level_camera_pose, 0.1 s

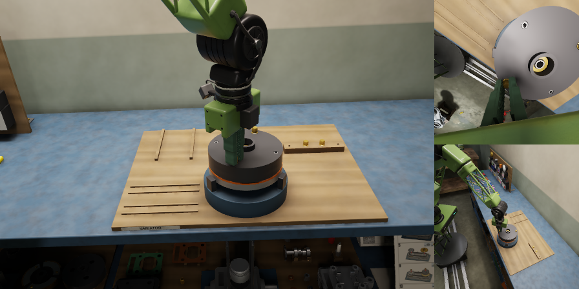R 17 409 613, 0 100 0, 60 0 80, 11. Base. Camera 538, -2 51 86, 100 4 0
R504602403500600500560500580011 B500500500

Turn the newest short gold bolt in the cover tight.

R504602403500600500585500553008
